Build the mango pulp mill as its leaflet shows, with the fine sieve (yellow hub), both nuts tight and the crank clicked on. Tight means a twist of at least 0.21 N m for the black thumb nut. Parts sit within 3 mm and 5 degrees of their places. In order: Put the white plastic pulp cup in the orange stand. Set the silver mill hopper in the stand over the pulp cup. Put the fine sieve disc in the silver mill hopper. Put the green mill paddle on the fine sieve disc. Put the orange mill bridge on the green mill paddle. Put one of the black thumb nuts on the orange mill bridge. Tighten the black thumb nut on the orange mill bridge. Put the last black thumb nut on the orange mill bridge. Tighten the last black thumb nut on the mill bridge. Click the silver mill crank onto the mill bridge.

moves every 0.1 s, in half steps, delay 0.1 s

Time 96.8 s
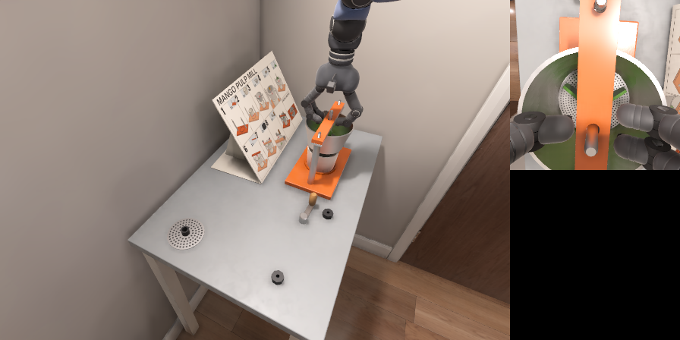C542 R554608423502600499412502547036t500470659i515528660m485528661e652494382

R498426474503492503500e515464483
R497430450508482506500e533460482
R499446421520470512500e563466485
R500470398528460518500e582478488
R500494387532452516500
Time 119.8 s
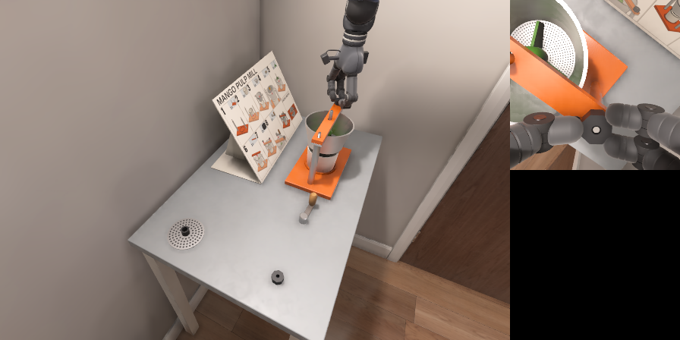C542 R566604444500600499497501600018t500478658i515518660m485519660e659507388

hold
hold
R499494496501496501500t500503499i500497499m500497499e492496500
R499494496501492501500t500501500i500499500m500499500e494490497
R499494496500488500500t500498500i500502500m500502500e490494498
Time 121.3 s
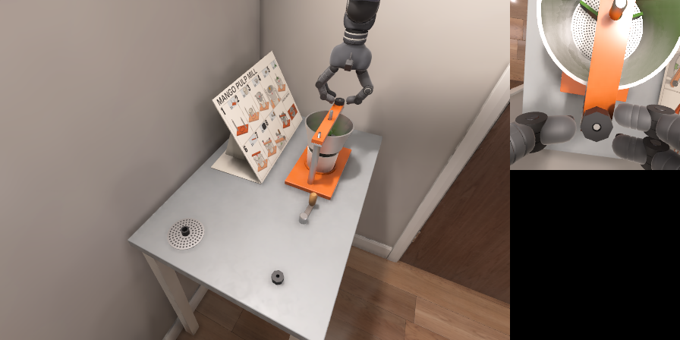C542 R567604444500600499402500520032t500472658i515526660m485527660e657497383

R500494500501402501500
R500496500500402500500e485480490
R500496500501402499500
R497496497503402500500
R499496499500400500500e482480487
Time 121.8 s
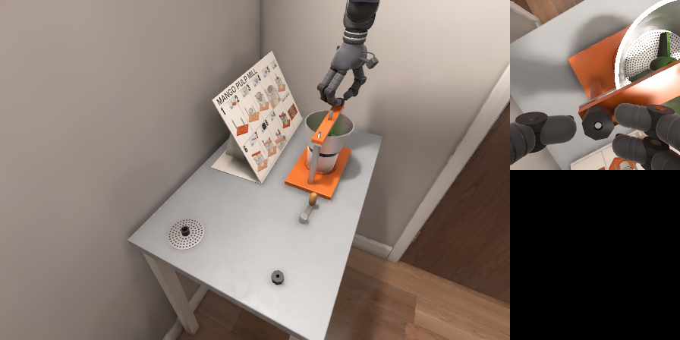C542 R566604445500600500425500434032t500472658i515526660m485527660e654490380

R501496499500398500500
R497496497501398499500e474474484
R497496497503398500500
R497496497501400501500
R500496497500404500500
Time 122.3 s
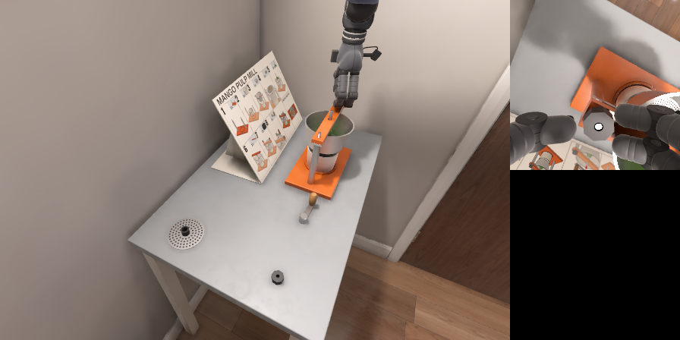C542 R566604445500600500503500400032t500472658i515526660m485527660e649483376

R499496496501406499500
R496496496503406500500
R499496496501406501500
R499496496500408500500
R499496496500408500500
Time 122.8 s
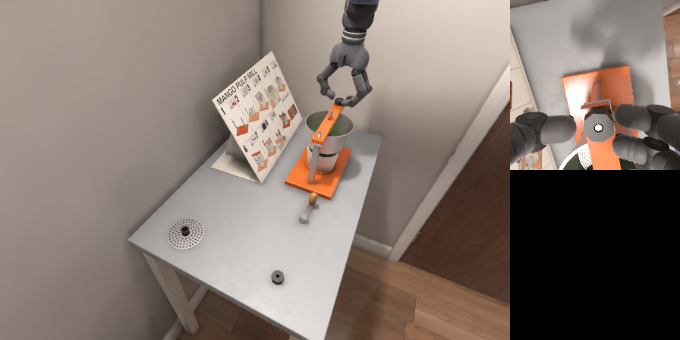C542 R565603445500600500580500440032t500472658i515526660m485527660e648480375

R497498494500406500500
R500498494501406499500
R500498494503406500500
R500498494501406501500
R502500493500406500500
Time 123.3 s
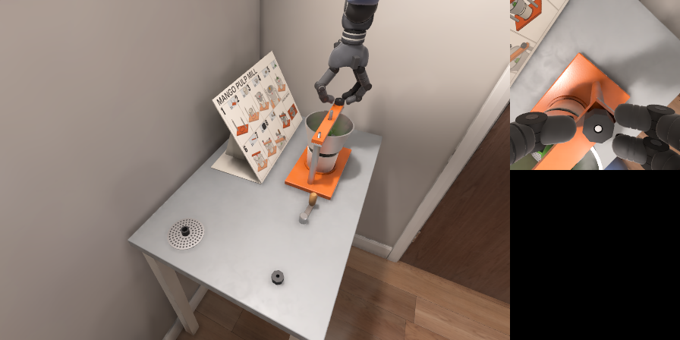C542 R565604444500600500594500533032t500472658i515526660m485527660e648480375

R502500496500406500500
R502500496500414500500
R502498496500446500500
hold
hold
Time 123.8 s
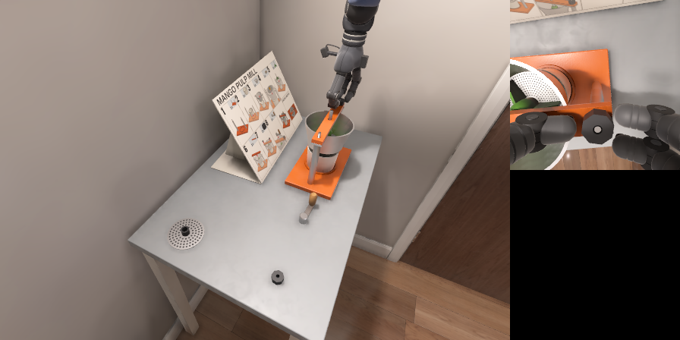C542 R566604444500600499559501581032t500472658i515526660m485527660e649481375

hold
R499496499501504499500t500507500i500495500m500495500e500520511
R499496499501506499500e502526514
R500498497500506500500i500495500m500495500
R499496496500506500500t500499500i500495500m500495500
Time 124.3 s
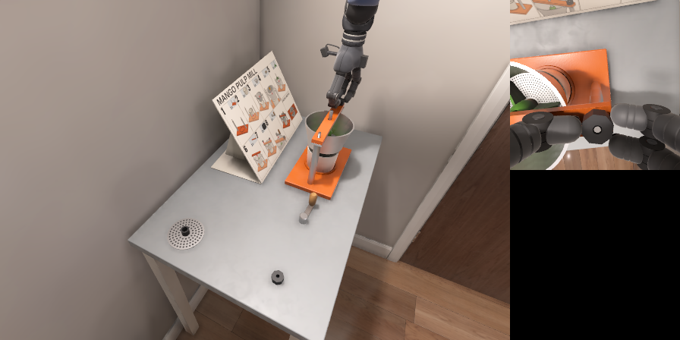C542 R566604444500600500562500578022t500478658i515522660m485522660e650483376

R499496496500508500500t500497500i500495500m500495500
R499496499500508500500t500498500i500499500m500499500
R500496497500506500500t500502499i500498499m500498499
R499498496500510500500t500505498i500497498m500497498
R499496496500528500500t500507497i500495497m500495497
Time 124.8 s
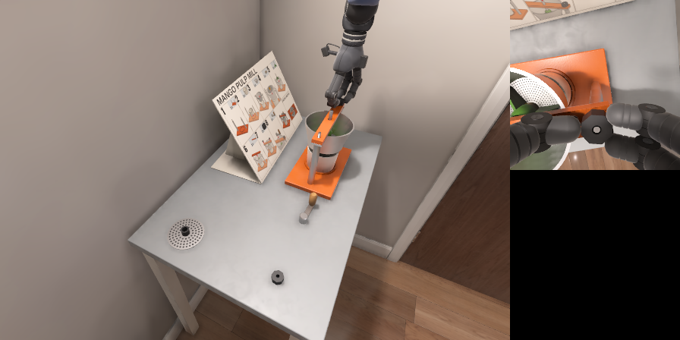C542 R566604444500600500568500573020t500477658i515519660m485520660e650484377

R497496497500548500500t500504498i500496498
R497496497500574500500t500504498
R496496498500594500500i500495497m500494497
R497496500500604500500
R497496500500604500500e504534516
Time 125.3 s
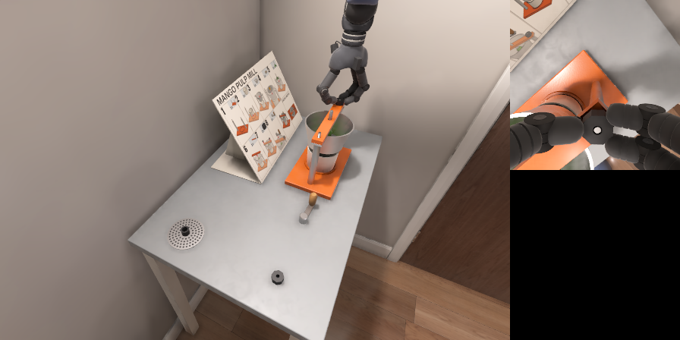C542 R566604445500600500600500510019t500479658i515519660m485520660e653491381

R497496500500602500500
R497496500500600500500
R497496500500600500500
R497496500500600500500e501530513
R499496501500600500500
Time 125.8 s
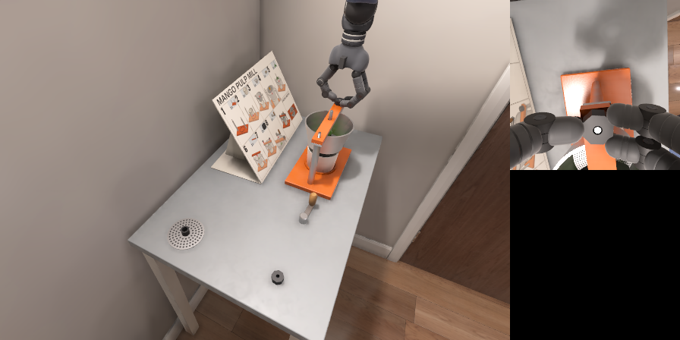C542 R566605445500600499566499425019t500479657i515519660m485520660e656498384

R499494501501600501500
R497494500501600501500e501528510
R499494499500600500500
R497494500499598501500
R497494500499596501500e497524508
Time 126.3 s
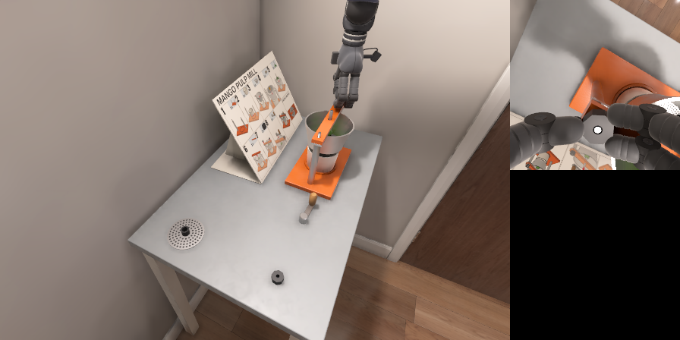C542 R566605445500600500487500401019t500479657i515520660m485520660e658503386

R499494499500596500500
R499494499500596500500e496518507
R499494499500596500500e496510504
R499494499500596500500e493506501
R499494499500594500500e494504500
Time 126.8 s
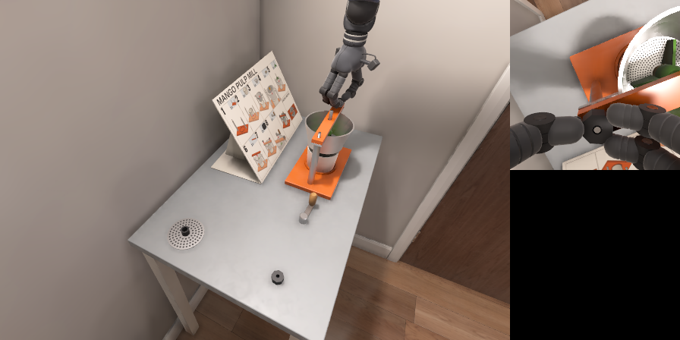C542 R567605445500600500410500456018t500478657i515519660m485519660e659507388

R499494499500594500500e493504501
R499494499499596501500e493504501
R497494497499596501500e493504501
R497494497500596500500e493506501
R497494497500596500500t500506498i500493498m500494498e493504501
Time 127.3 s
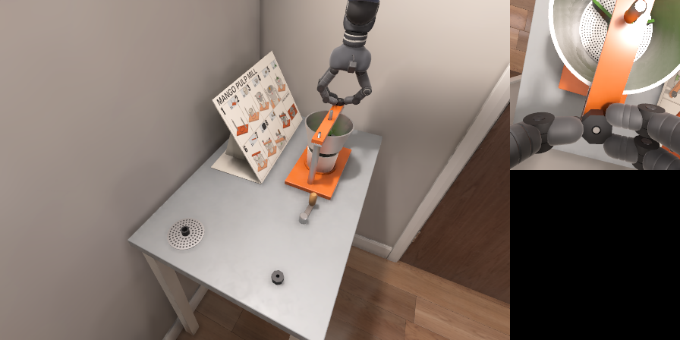C542 R567605444500600500410500543018t500478658i515518660m485519660e659507388

R499494496500594500500e494504500
R499494496500594500500e493504501
R497494497499594501500e493506501
R496496496499584501500e493506501
R499496496500548500500
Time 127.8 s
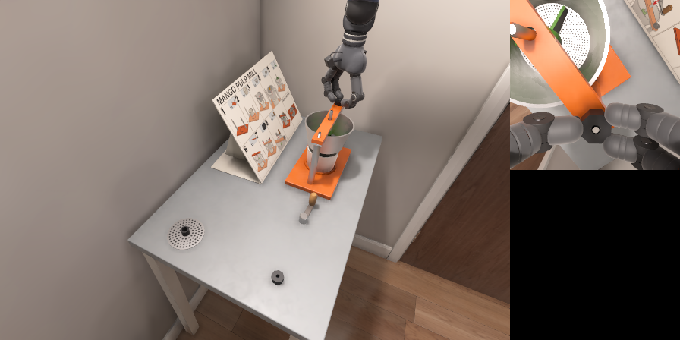C542 R566604444500600499474501597018t500478658i515518661m485519660e659507388

hold
R499496496
hold
Rt500504498i500496498m500496498
R499496496500496500500t500501500i500499500m500499500e493496498
R499496496500492500500t500499500i500501500m500501500e492490497
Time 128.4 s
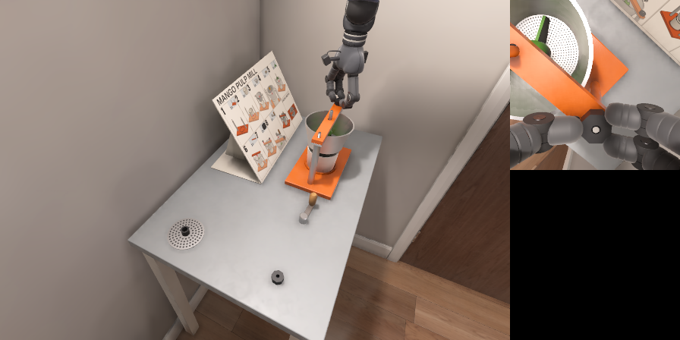C542 R566605444500600500480500598018t500478658i515518661m485519660e659507388

R499496496500488500500t500497500i500503500m500503500
R499496496500482500500t500496500i500504500m500504500
R500494497500466500500t500495500i500507500m500506500
R501492499501446499500t500497500i500506499m500507499
R501492499501424499500m500505499e493486493
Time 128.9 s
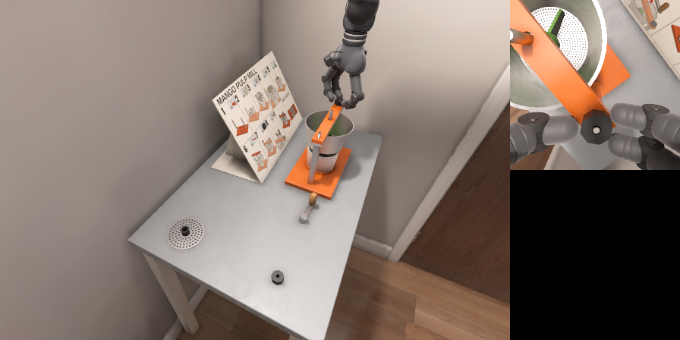C542 R566604444500600500454500589030t500472658i515525661m485525661e658504386

R503494497500408500500m500502499e490482493
R501496499500402500500
R501496501500402500500m500499500
R503496500501404499500e489482491
R501496499503402500500
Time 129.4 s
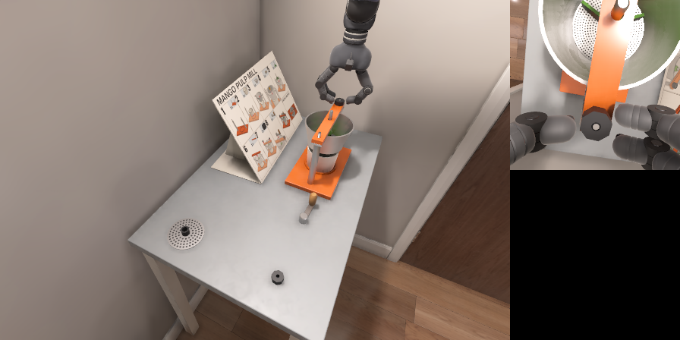C542 R567604445500600499404500528033t500472658i515526660m485527660e657500385

R499494499501402501500e486480491
R500496500500402500500
R499496499501402499500
R499496499501400499500e478478488
R499498499500398500500
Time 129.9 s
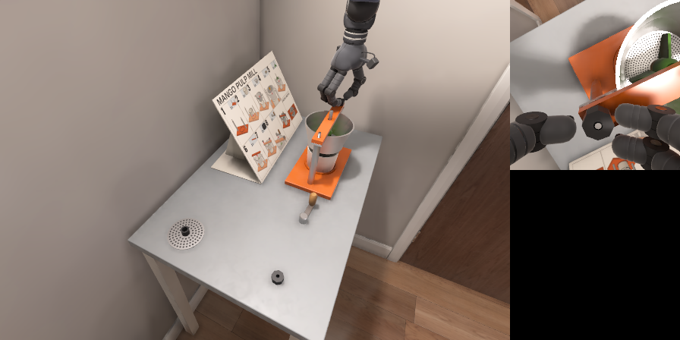C542 R566604445500600500421500439032t500472658i515527660m485527660e655493382

R499496499500398500500e479476487
R499496499503398500500
R497496497503398500500
R499496496500400500500
R499496496500402500500
